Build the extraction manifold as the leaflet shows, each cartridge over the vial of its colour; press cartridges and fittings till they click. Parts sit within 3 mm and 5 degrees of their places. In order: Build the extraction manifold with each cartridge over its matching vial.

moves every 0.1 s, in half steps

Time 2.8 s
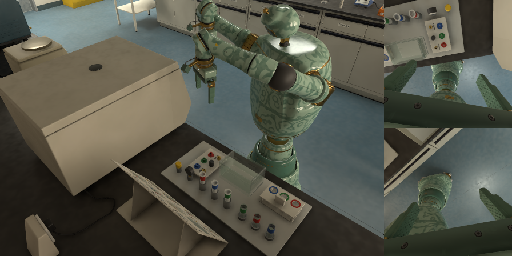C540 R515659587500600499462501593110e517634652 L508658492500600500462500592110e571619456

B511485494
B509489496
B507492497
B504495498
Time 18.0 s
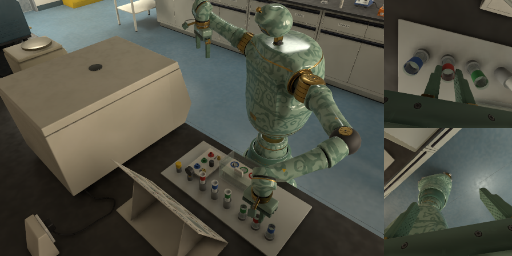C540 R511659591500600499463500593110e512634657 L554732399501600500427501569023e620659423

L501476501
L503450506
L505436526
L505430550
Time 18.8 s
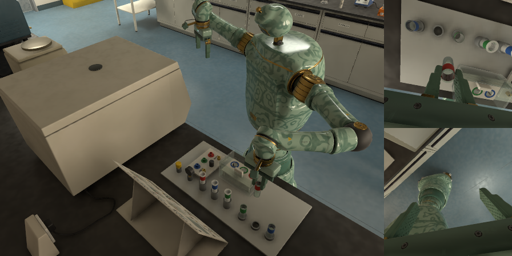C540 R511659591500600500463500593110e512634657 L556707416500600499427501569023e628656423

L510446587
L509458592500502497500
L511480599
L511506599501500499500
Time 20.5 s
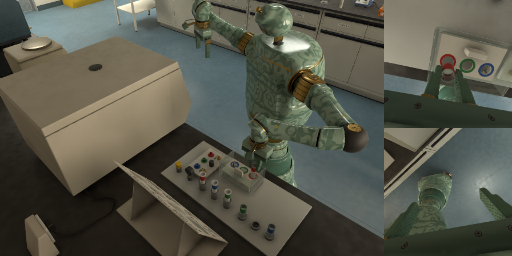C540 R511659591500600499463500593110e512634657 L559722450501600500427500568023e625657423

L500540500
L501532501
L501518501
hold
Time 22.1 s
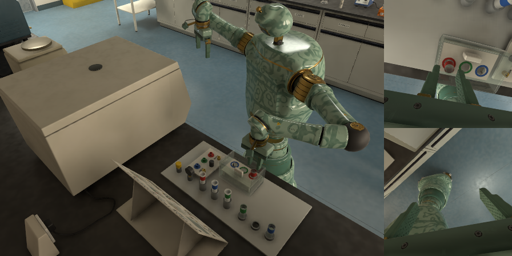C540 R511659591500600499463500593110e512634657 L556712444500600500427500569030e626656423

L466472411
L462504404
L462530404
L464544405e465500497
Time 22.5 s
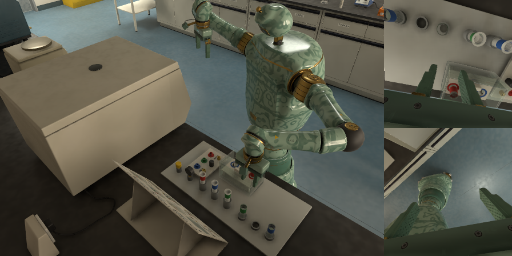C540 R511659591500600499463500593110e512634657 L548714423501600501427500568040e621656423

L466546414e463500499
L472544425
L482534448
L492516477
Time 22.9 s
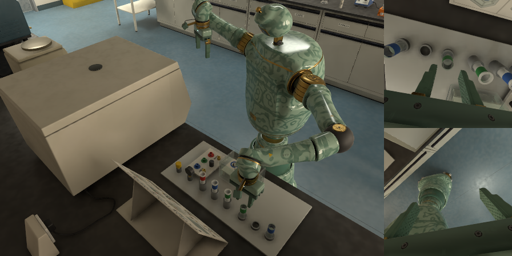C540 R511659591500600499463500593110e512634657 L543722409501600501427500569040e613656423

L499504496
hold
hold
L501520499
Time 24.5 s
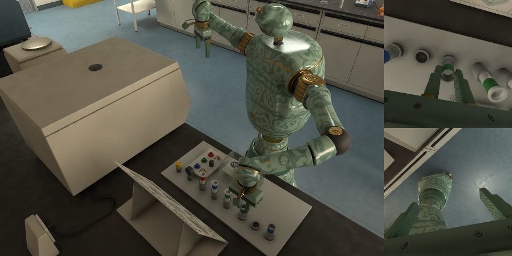C540 R511659591500600499463500593110e512634657 L543732409501600500427501569023e612659422

hold
hold
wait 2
L501476501
L503450506
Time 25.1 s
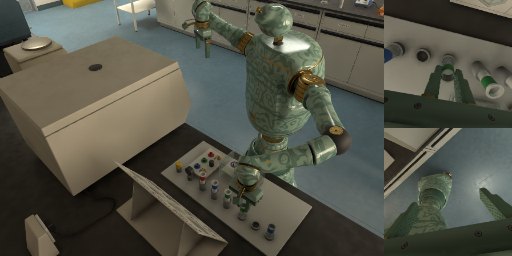C540 R511659591500600500463500593110e512634657 L543728409501600500427501569023e612659422

L506434530
L508430555
L510428570
L513428578
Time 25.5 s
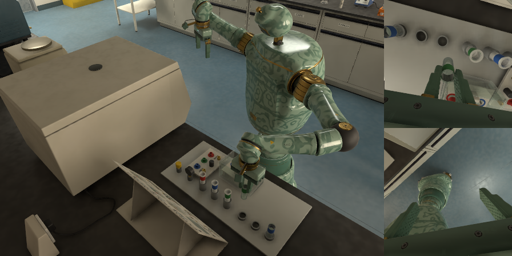C540 R511659591500600500463500593110e512634657 L545713421500600499427501568023e617655423

L514434583
L514442585
Re500500500 L515460595e497476503
L515484601
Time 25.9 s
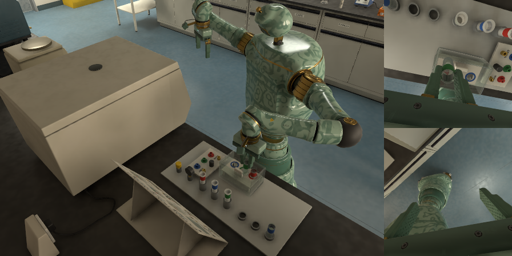C540 R511659591500600500463500593110e512634657 L548703441500600499427501568023e618651423

L515520595
L514552583
L510566561
L507562543
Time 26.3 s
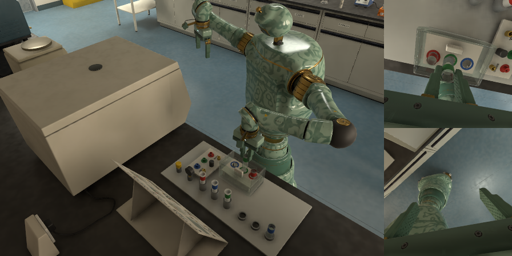C540 R511659591500600500463500593110e512634657 L550713456501600499427501568023e614651423

L503538524
hold
hold
hold
hold
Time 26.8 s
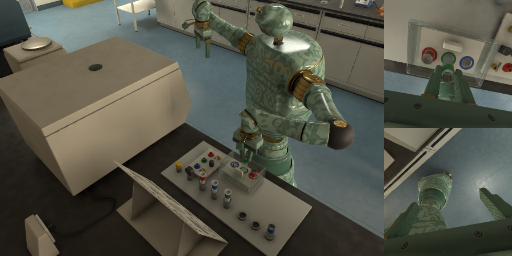C540 R511659591500600499463500593110e512634657 L550717458500600500427500569023e613653423

L500514500497502500500
L497528500
L497538500499500499500
L499542499
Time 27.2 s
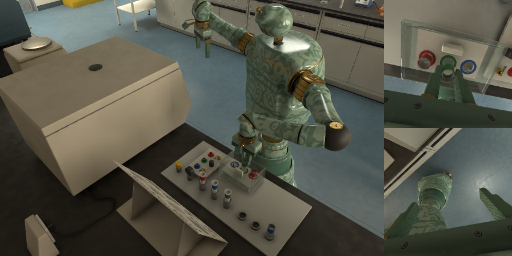C540 R511659591500600499463500593110e512634657 L550723458501600499428502569023e611655423

L500540500
L501532501
L501516501
hold
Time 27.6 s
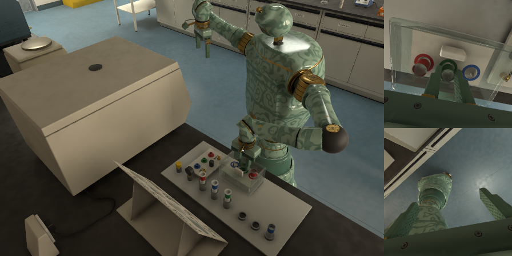C540 R511659591500600499463500593110e512634657 L550729458501600498428502569023e609657423

hold
L501502499500500500510
L501502499500500500507
hold
hold
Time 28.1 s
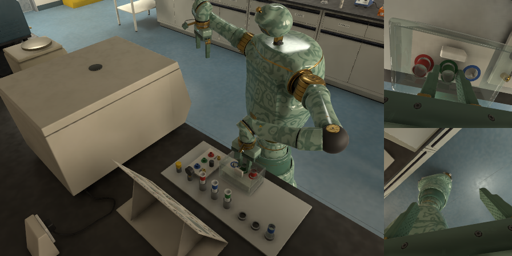C540 R511659591500600499463500593110e512634657 L550729458501600499428502569030e610657423

L501484501
L501458501
L502438490
L505430476
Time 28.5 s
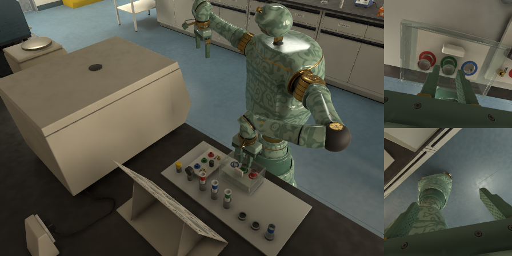C540 R511659591500600499463500593110e512634657 L550721457501600499427502569030e612655423

L510436449500500500510
L517446421
L521462402
L522482395500500500500
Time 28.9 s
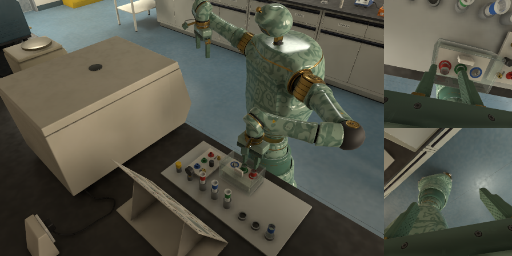C540 R511659591500600499463500593110e512634657 L553709442501600499427501569040e623654423

L522498392
L522510392
L522520392
L521530393
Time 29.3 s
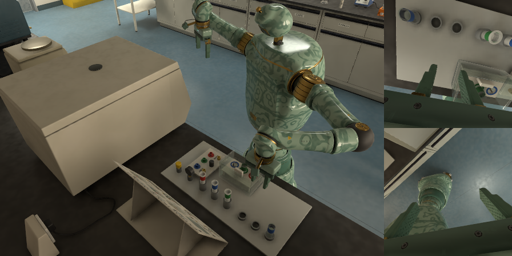C540 R511659591500600499463500593110e512634657 L558711418501600500428501569040e630657424

L522534395
L522538395
L519536403499500501500
L516532414
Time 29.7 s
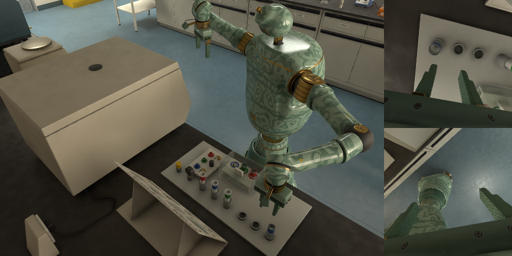C540 R511659591500600499463500593110e512634657 L563719396501600500427500569040e629659424

L512524440e485496495
L507512472
hold
hold
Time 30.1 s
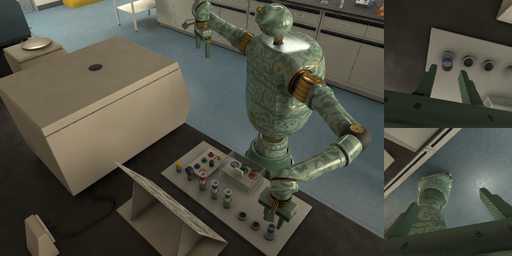C540 R511659591500600499463500593110e512634657 L565722388500600500428500569040e627658423

hold
L501520501499500499500
L504540502
L504546502
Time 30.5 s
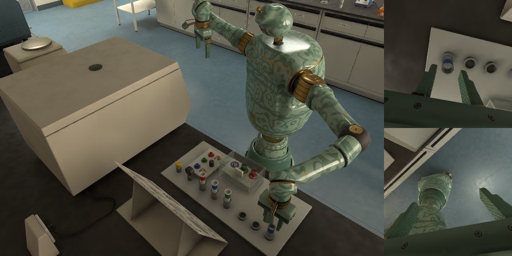C540 R511659591500600499463500593110e512634657 L565726388501600499428501569040e627659423

L503538500500500500500
L500522500
hold
hold
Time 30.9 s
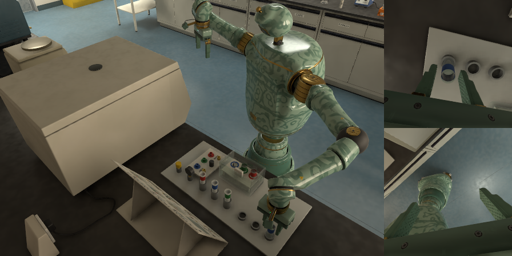C540 R511659591500600499463500593110e512634657 L565732388501600499428501569040e626660423

L501498501500500500479
hold
L500500500
hold
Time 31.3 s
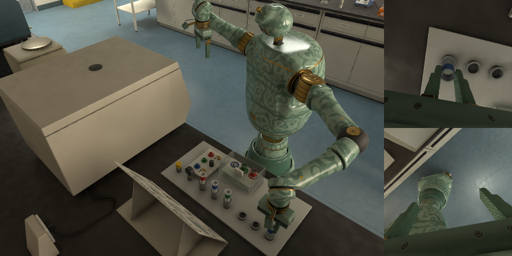C540 R511659591500600499463500593110e512634657 L565732388501600499428502569023e626660423

hold
L500500500500500500496
hold
hold
L501500501
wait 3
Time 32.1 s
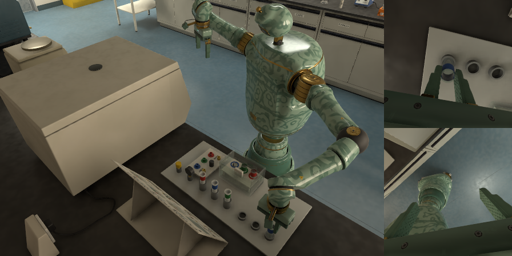C540 R511659591500600499463500593110e512634657 L565732389501600499428502569023e626660423

L500476500
L500450503
L495432518
L492426538
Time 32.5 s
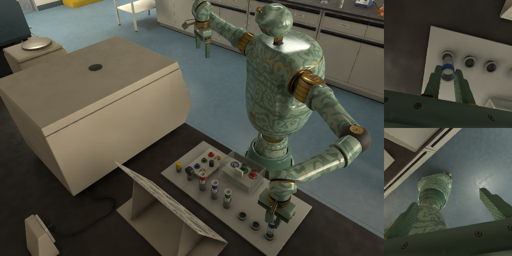C540 R511659591500600500463500593110e512634657 L565725389501600499427501569023e628659423

L484428556
L480434570
L477446581
L474462590
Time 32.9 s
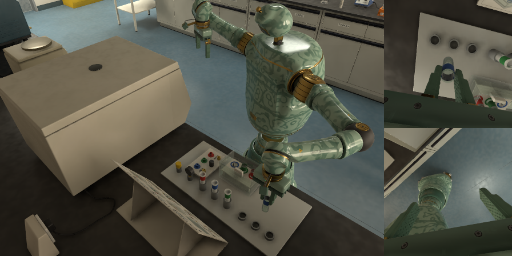C540 R511659591500600500463500593110e512634657 L560708404501600499427502569023e630657424

L471478595
Re501500501 L472488599e479484498
L472496599
L472500599
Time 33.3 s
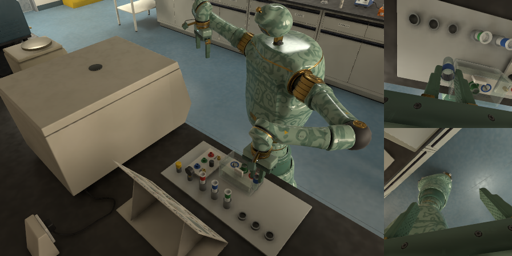C540 R511659591500600500463500593110e512634657 L554705425501600499427502569023e625654423

L472502599
L471502601
L472504599
L472508599
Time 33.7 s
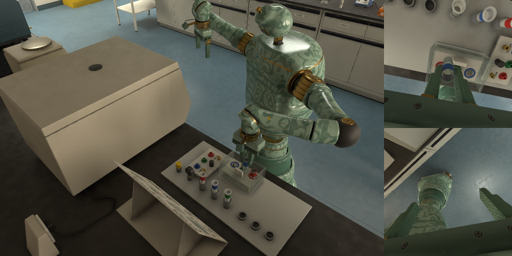C540 R511659591500600500463500593110e512634657 L547706447501600498427502569023e615650423

L472518597
L475532591
L483548567
L490554539e460512507
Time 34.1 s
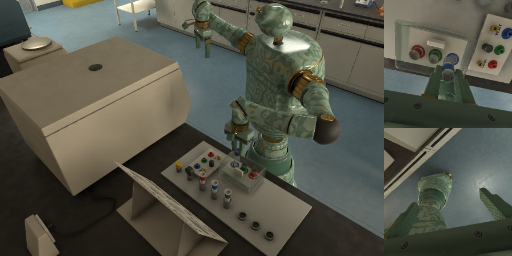C540 R511659592500600499463500593110e512634657 L542712465501600499427502569023e601649425

L497536517e481508504
hold
hold
hold
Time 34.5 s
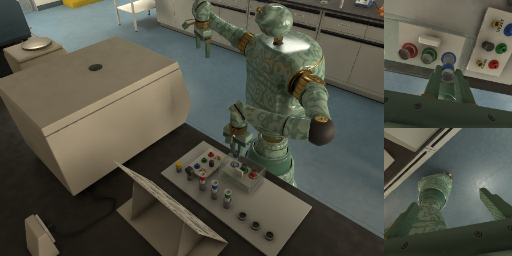C540 R511659591500600499463500593110e512634657 L542717467501600499428501569023e599650425

L500514500501500499500
L499528501
L500538500
L500542500
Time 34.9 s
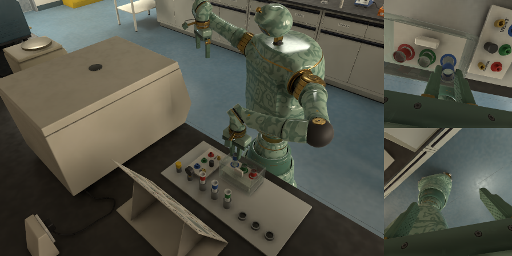C540 R511659591500600499463500593110e512634657 L541722467502600500427501569023e598653425

L500538500
L501530501
L501516501
hold
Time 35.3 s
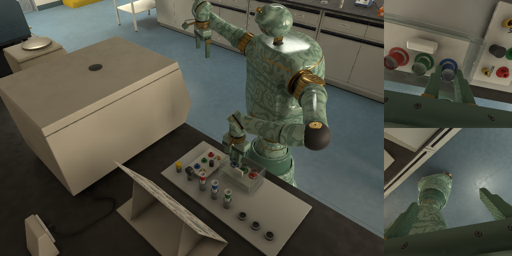C540 R511659591500600499463500593110e512634657 L541729467501600500428501569023e597656425

L500502500500500500505
hold
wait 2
L501502499500500500510
L501502499500500500507
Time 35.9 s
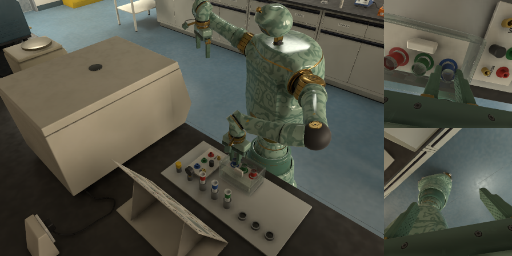C540 R511659591500600499463500593110e512634657 L541729467502600499428502569033e597656425

hold
hold
L501490501
L501468501
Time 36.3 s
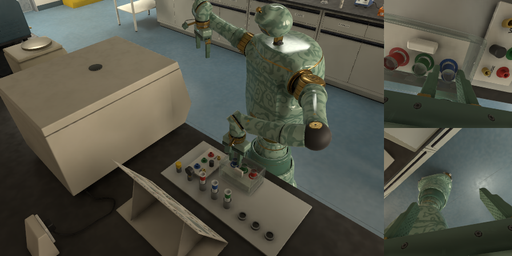C540 R511659591500600499463500593110e512634657 L541728467501600500428501569030e597655425

L499448501500498500500
L496438501500492500500
L480436505499482499508
L457436510499470499500
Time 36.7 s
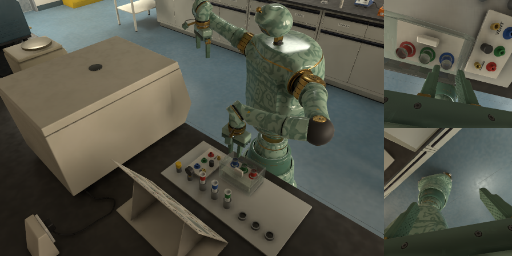C540 R511659591500600499463500593110e512634657 L539716467501600499423501564038e596649426

L439460516500462500500
L429502520501458501500
L430540519501458501500
L440564515500460500500
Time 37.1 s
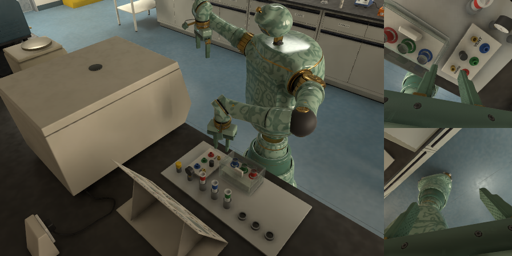C540 R511659591500600500463500593110e512634657 L525714471502600500407501537038e583646431

L453572511499464501500
L464566509500468503500
L479546506500478503500
L493522501500490503500
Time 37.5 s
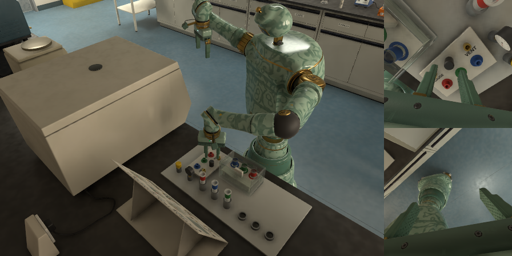C540 R511659591500600500463500593110e512634657 L517728473502600500401502515038e574651435

hold
hold
hold
L500522500
